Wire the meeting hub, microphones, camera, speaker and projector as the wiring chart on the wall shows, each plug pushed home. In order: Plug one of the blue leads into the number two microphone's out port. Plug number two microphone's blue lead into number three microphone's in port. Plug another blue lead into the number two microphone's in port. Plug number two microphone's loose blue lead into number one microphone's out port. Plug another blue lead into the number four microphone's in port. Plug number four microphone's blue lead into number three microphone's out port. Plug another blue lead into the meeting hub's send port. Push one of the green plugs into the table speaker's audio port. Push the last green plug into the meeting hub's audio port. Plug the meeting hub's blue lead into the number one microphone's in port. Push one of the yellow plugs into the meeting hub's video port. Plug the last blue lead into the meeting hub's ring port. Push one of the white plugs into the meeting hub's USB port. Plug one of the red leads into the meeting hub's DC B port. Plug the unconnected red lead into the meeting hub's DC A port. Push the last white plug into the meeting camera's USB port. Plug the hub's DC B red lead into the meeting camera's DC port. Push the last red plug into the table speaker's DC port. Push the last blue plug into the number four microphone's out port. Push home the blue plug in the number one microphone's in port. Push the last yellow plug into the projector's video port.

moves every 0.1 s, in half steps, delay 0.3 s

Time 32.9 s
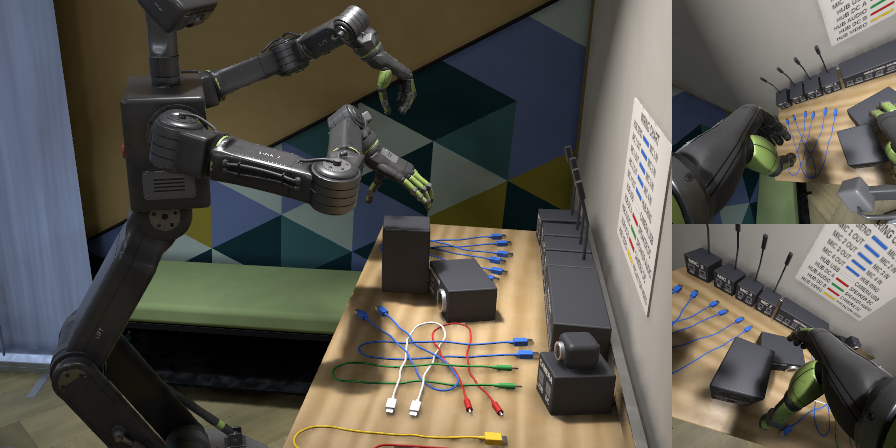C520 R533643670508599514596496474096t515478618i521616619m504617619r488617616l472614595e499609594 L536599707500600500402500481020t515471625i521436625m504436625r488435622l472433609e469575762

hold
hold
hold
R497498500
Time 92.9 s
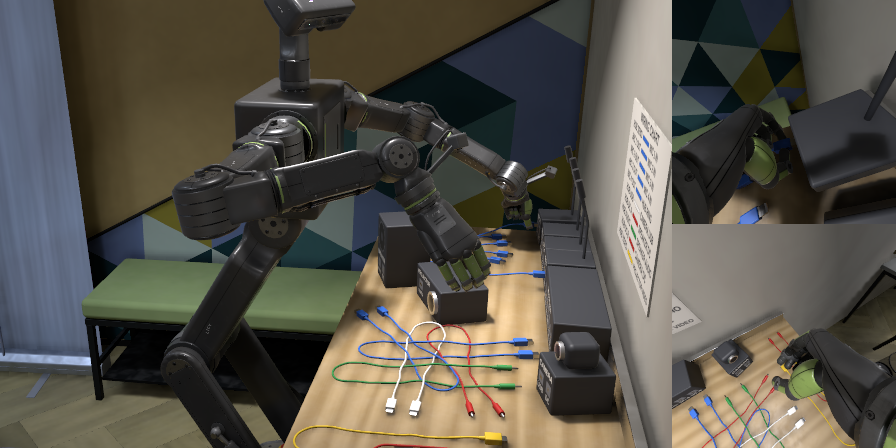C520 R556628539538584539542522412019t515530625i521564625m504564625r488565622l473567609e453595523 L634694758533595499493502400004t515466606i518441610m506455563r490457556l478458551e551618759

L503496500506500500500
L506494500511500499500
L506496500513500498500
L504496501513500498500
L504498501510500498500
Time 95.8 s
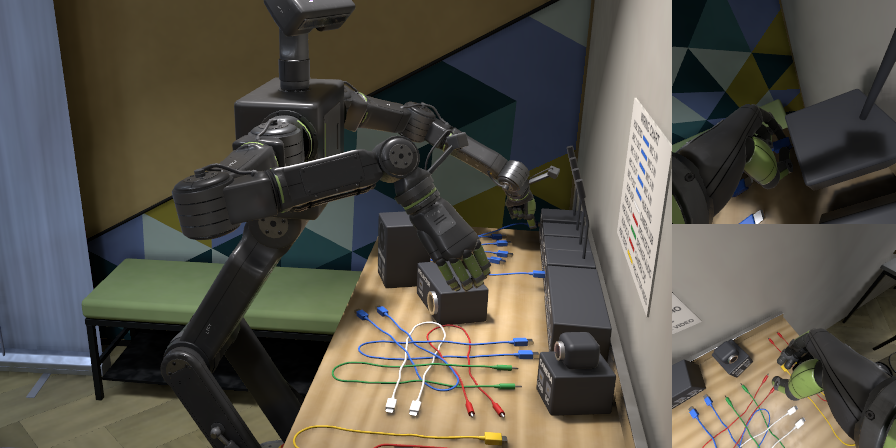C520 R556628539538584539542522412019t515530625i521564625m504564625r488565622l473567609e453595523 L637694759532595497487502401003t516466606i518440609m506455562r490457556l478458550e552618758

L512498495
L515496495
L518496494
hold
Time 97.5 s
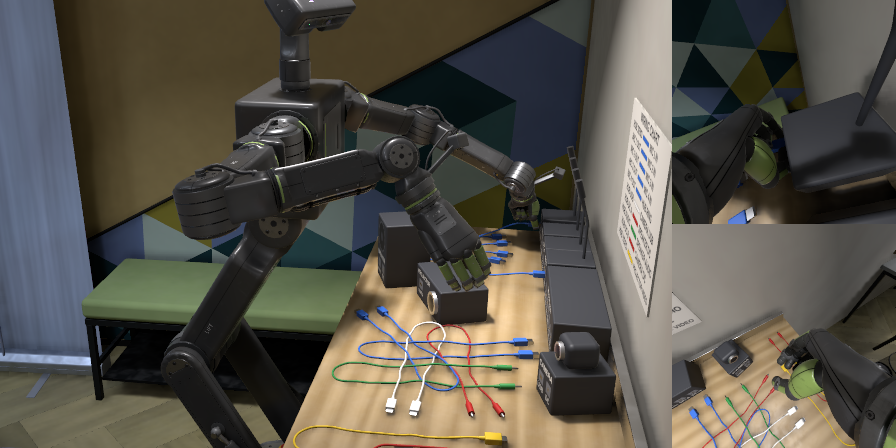C520 R556628539538584539542522412019t515530625i521564625m504564625r488565622l473567609e453595523 L639694758532595499493501400002t515465605i518440609m506455562r490457556l478458550e554619755

hold
L502490494
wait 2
L503494497500506497500t503486493i504520488
L501498498500510497500t499500500i500501500
L500498497501508498500t500502500i500498500
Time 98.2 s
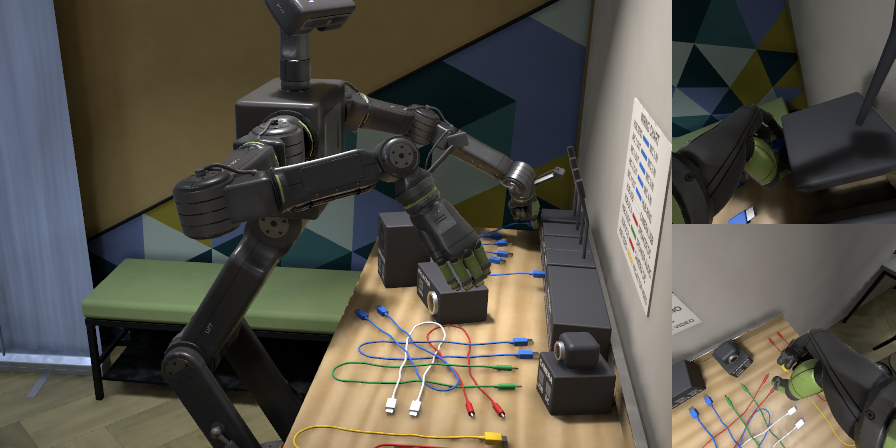C520 R556628539538584539542522412019t515530625i521564625m504564625r488565622l473567609e453595523 L638694758531595499493501400002t515465605i518440609m506455562r490457556l478458550e554619755

Lt500504500i499495500
Lt501506500i499494499m500501503r500501502l500501501
L497498500500502500500t502505500i500496498m500501506r500504504l500501503
L488498505500504500500t502502500r500501505l501502506
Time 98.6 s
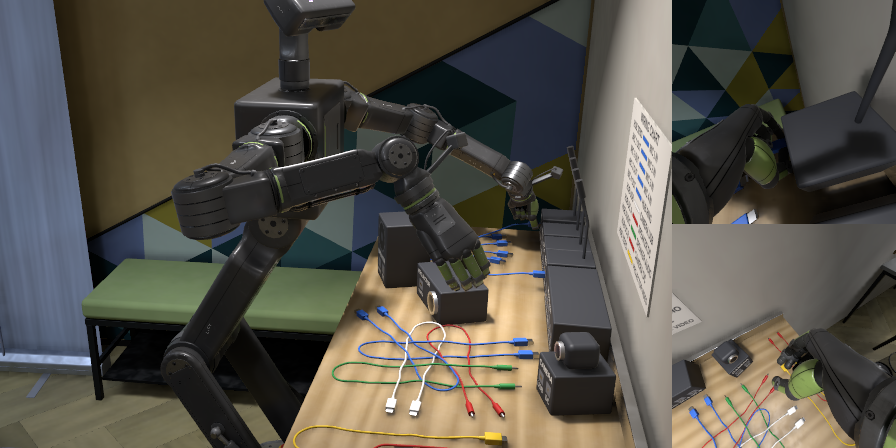C520 R556628539538584539542522412019t515530625i521564625m504564625r488565622l473567609e453595523 L639694758532595498488502401005t515467606i518438609m506455562r490457556l478458550e553619756

L478498507500506500500i500501499m500500506r500501503l501501504
L474498509500508500500m500500506r500499505
L472500510500508500500m500500505l500500502
L474500509500508500500m500500503
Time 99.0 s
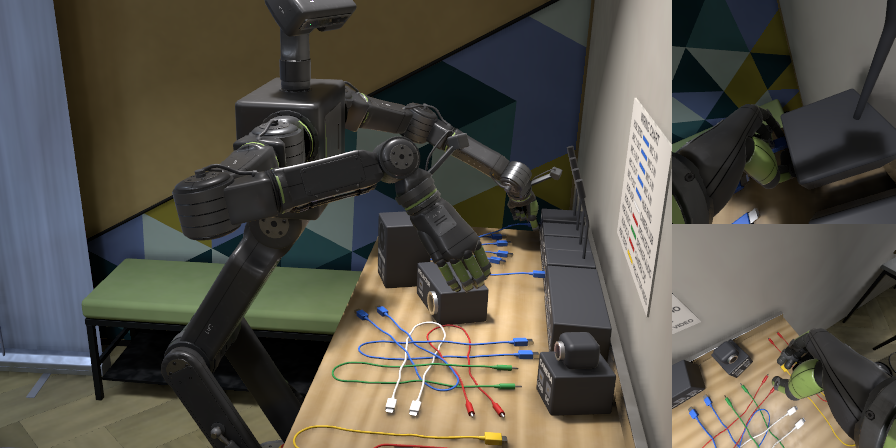C520 R556628539538584539542522412019t515530625i521564625m504564625r488565622l473567609e453595523 L638694758532595497486502401012t517472606i518433608m506456568r490459560l478460555e553619757

L476498506500506500500m500500502r500500502
L486498504500504500500l501500502
hold
L498498499r500501501
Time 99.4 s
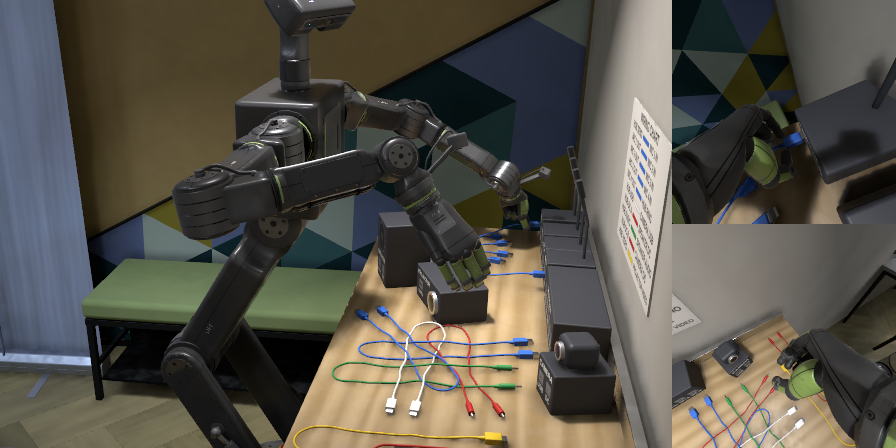C520 R556628539538584539542522412019t515530625i521564625m504564625r488565622l473567609e453595523 L632694759532595495480502402011t517471606i517434607m506456573r490459564l478461557e548617762

Ll500500501
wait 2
Lt500496500i500505500
hold
L499498502
Lt500498500i500505500
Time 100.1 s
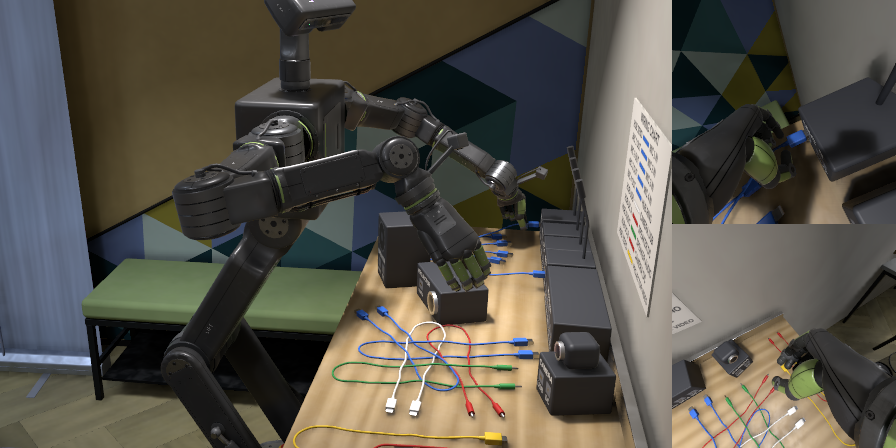C520 R556628539538584539542522412019t515530625i521564625m504564625r488565622l473567609e453595523 L631694760532595495479502402011t517471606i517435607m506456574r490460566l479461559e547617764

hold
Lt500502500i500505500
Lt500504500i500505500
Li500505500
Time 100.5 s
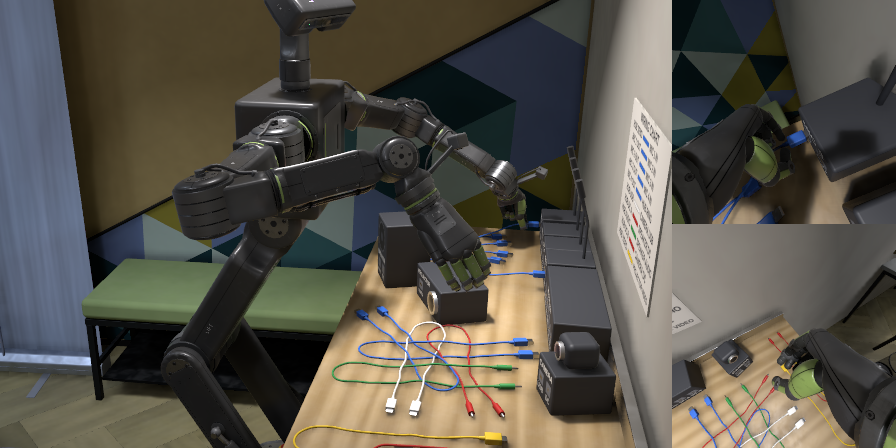C520 R556628539538584539542522412019t515530625i521564625m504564625r488565622l473567609e453595523 L631694760532595495479502402003t517467606i518441608m506456574r490460566l479461559e547617764

Li501505500
Lt501494499i501504497m500500499r500500499
Lt502486495i503510492m500500497r500500497l500500498
Lt503480490i504515487l501500497
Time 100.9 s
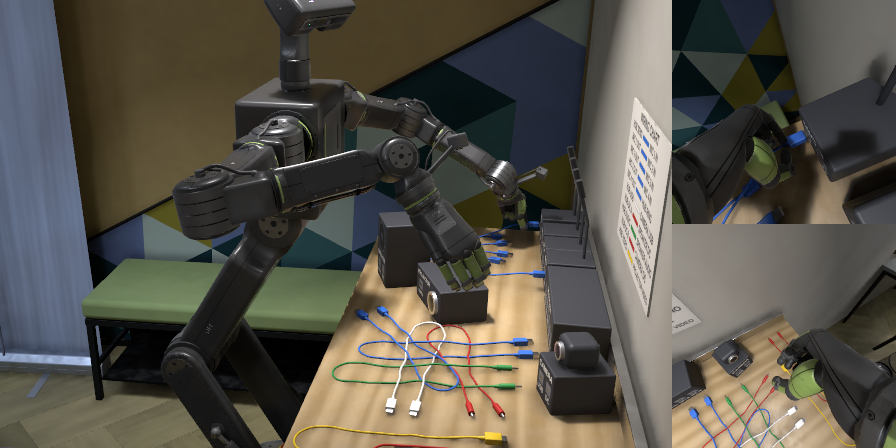C520 R556628539538584539542522412019t515530625i521564625m504564625r488565622l473567609e453595523 L631694760532595495479502402004t517470606i519446608m506456574r490460566l478461559e547617764

Lt503479488i504517487m500500497r500500497
Li504518488m500500497r500500497l501499498
Li504518487m500500497r500500497l501500498
Lt503481488i505519486m500500497r500500497l500500498
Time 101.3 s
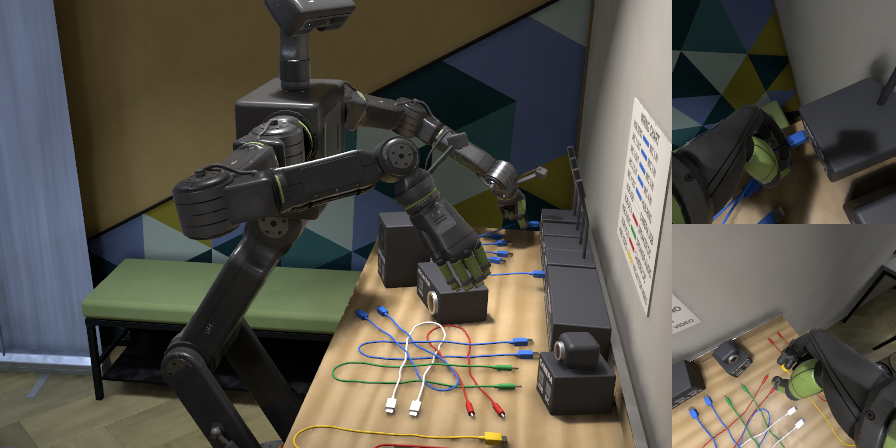C520 R556628539538584539542522412019t515530625i521564625m504564625r488565622l473567609e453595523 L631694760532595495479502402000t518463604i519449606m507456572r490460563l479461557e547617764

Lt503480487i505520485m500500497r500500497l500500498
Lm500500497l500500498
hold
Lt503479486m500500497r500499498l500499498
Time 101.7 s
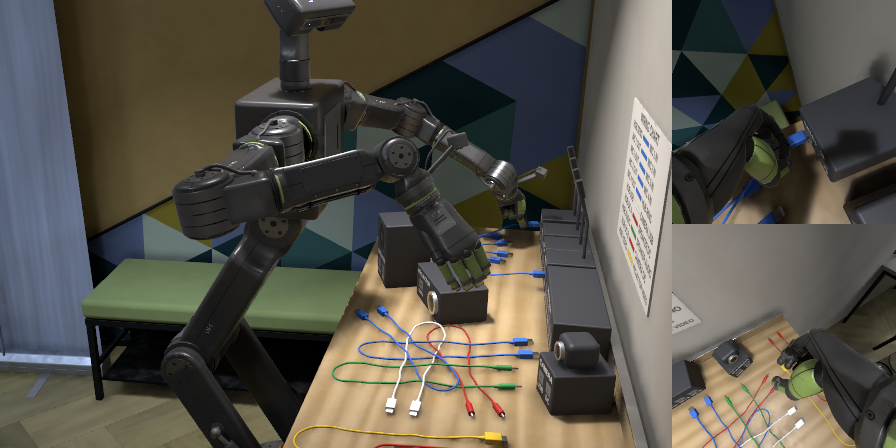C520 R556628539538584539542522412019t515530625i521564625m504564625r488565622l473567609e453595523 L631694760532595495479502402000t518463605i519449607m507456568r490460560l479460555e547617764

hold
hold
Li505521484m500499499r499499499l500499499
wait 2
L505496497t505472478i507526475r500498500
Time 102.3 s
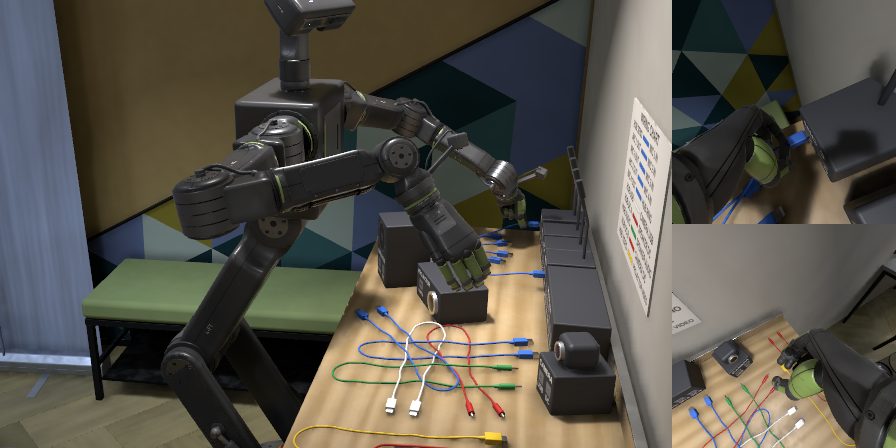C520 R556628539538584539542522412019t515530625i521564625m504564625r488565622l473567609e453595523 L631694760532595495479502402000t518463606i519449607m507456564r490459557l478459552e547617764

L510496495500498500500t505470476i507527473
L514494493
L521492491500496497500t506471475r500499499
L525490490500494497500
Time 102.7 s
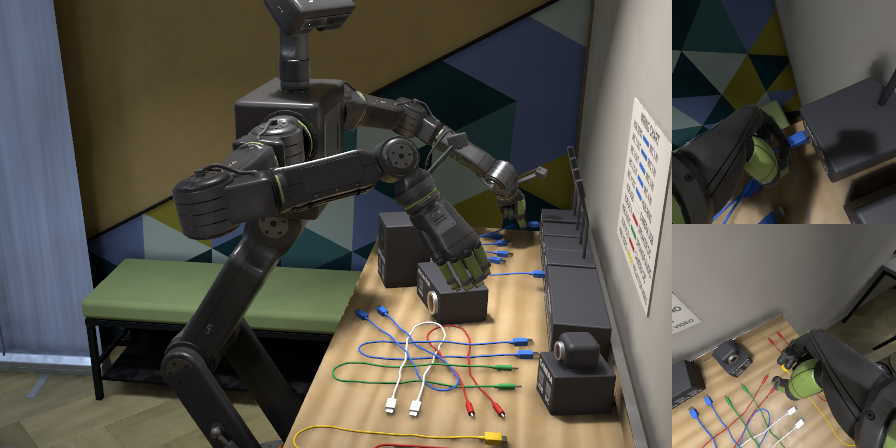C520 R556628539538584539542522412019t515530625i521564625m504564625r488565622l473567609e453595523 L631694760531595495480502402000t518463606i519449608m507455563r490458556l478458551e547617764

L527490487498496499500t507471475i508529472
L532490485498496499500
L533490483500496497500
L533490483500496497500
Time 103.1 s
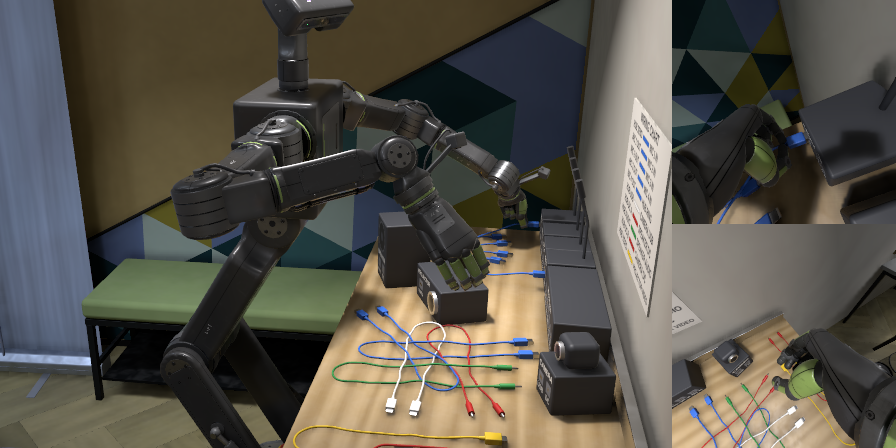C520 R555628539538584539543522412019t515530625i521564625m504564625r488565622l473567609e453595523 L632694760531595497484502401000t515461605i519447608m507455563r490457556l478458551e549617762

L537488485
L537488485498500496500
hold
hold
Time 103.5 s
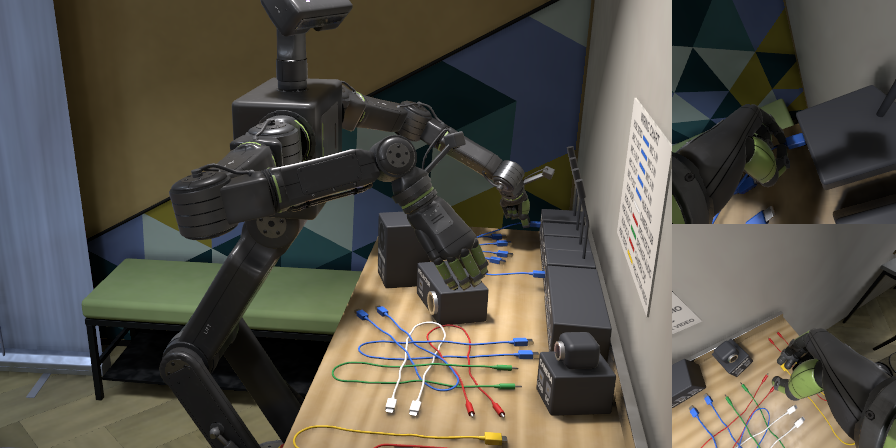C520 R555628539538584539543522412019t515530625i521564625m504564625r488565622l473567609e453595523 L633694759531595499488503401000t514460605i519447608m507455563r490457556l478458551e551618759

hold
hold
hold
hold
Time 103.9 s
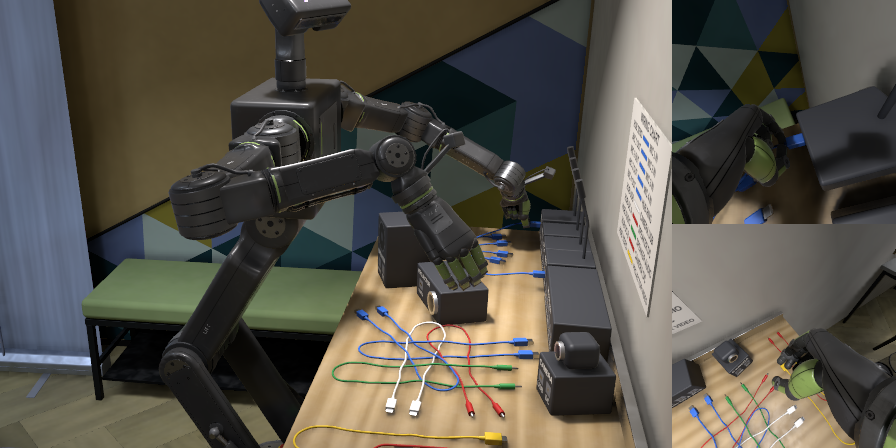C520 R555628539538584539543522412019t515530625i521564625m504564625r488565622l473567609e453595523 L633694759531595499490503401000t514459605i519447608m507455563r490457556l478458551e551619758

L532490491497506497500t509474478i508529474
L525492493497510497500t507482486i505520484m500501503r500501502l500501501
L515494495498510496500t504497497i501503496m500501506r500501505l501503504
L508496497498510496500t503507501i499492500m499501510r500503509l500501506
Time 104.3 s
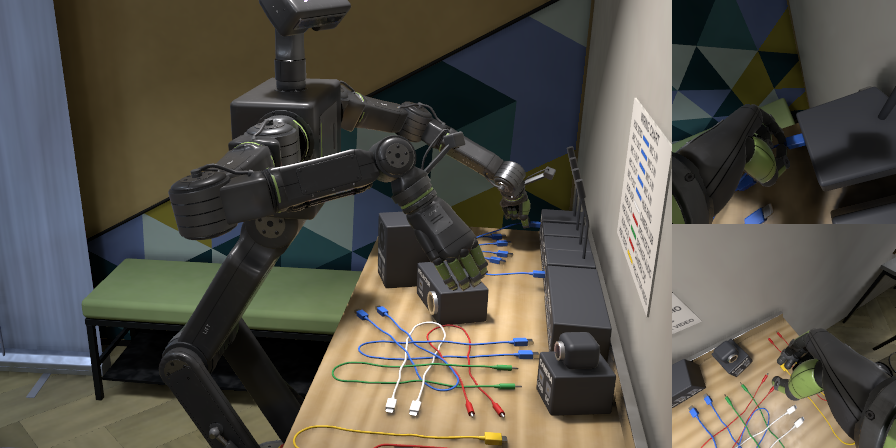C520 R555628539538584539543522412019t515530625i521564625m504564625r488565622l473567609e453595523 L633694759531595499490503401000t514459605i519447608m507455563r490457556l478458551e552619758

L503496500498510499500t504508502i499490501l501501505
L497496503500508500500t503508502i499491501
L496500505500506500500t503507502i499493502m500500502r500500502l500500502
L496502505500506500500i499499500l500500502
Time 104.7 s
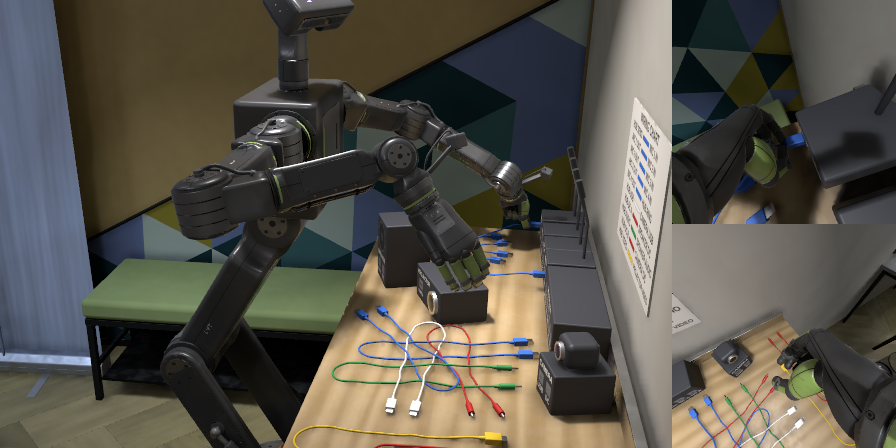C520 R555628539538584539542522412019t515530625i521564625m504564625r488565622l473567609e453595523 L633694758532595496484502401000t516463605i519443606m506457571r490459562l478460556e550618761

L496502505i500502500r500500501
L496500502t502501501
Lt501500500l501500501
Lt499497500
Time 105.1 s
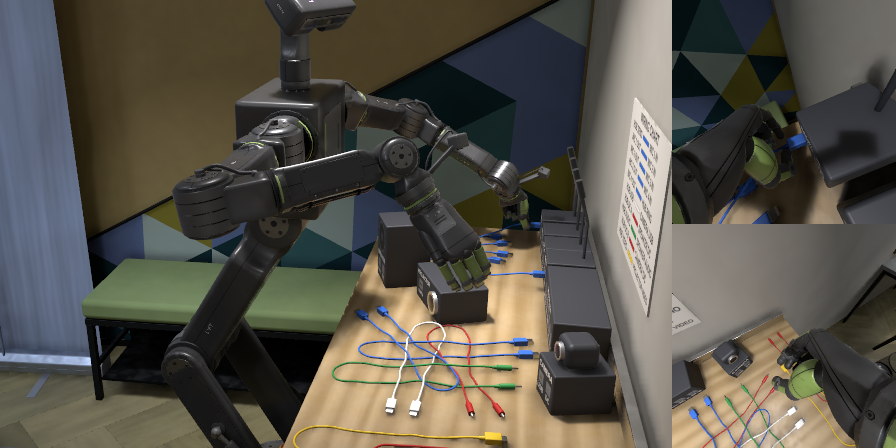C520 R556628539538584539542522412019t515530625i521564625m504564625r488565622l473567609e453595523 L632694759532594495479502402009t518470607i518436608m506457574r490460566l478461558e548617763

Lt498497499
hold
hold
hold
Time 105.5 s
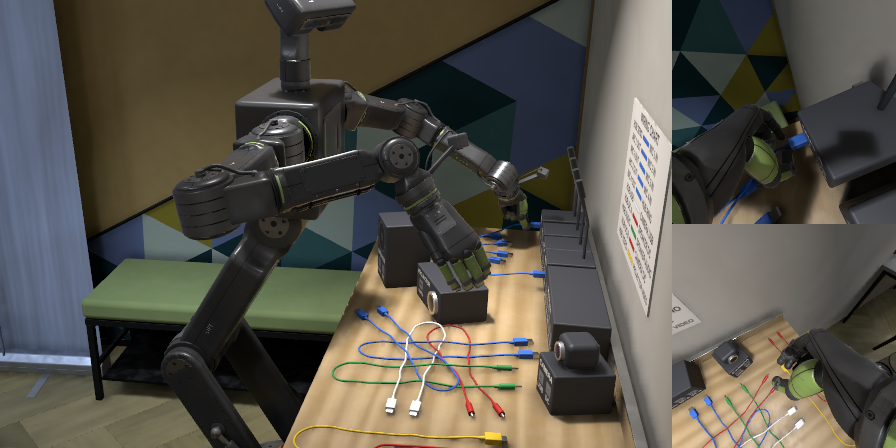C520 R556628539538584539542522412019t515530625i521564625m504564625r488565622l473567609e453595523 L632694759532595495479502402007t519470607i518438608m506457574r490460566l479461559e547617763

L496488502t500499500e499488504
L493476502
L490464502
L489462504
L490466502
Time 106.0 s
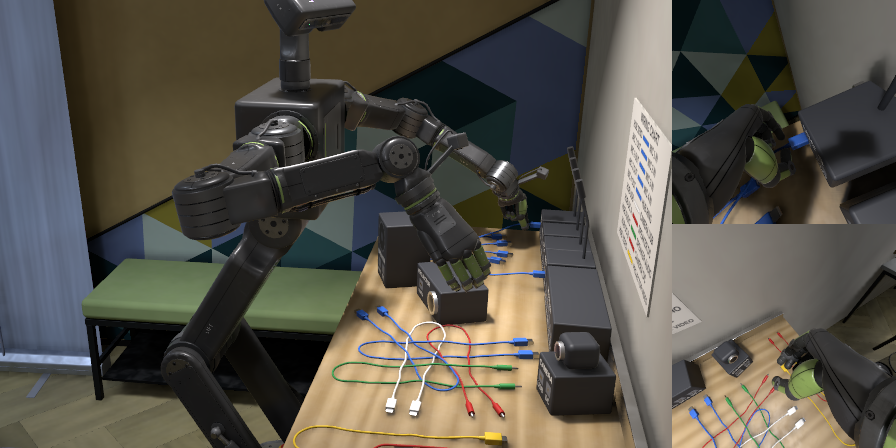C520 R556628539538584539542522412019t515530625i521564625m504564625r488565622l473567609e453595523 L632694759532595495479502402006t517468607i518438608m506457574r490460566l479461560e547616764

L493476502
L496488502
hold
hold
